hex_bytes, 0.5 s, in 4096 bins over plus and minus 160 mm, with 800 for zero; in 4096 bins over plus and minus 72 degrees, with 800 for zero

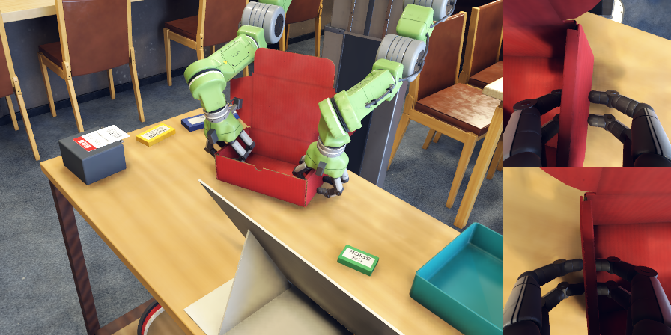R -20 654 1011, 27 94 19, 85 -13 -51, 5, tips 18 -11 129, 18 11 127, -18 11 127, -18 -11 126. L 184 655 904, -2 94 34, 90 17 -41, 6, tips 19 8 128, 18 -14 128, -18 -14 127, -18 8 128. Base. Camera 672, 2 56 83, 100 -4 0

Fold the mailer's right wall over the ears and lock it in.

800800800800800800FFF8008008008008008008008008008008008007EA80A834800800800F0380087B84580074F85780075B8548008F5895800800800
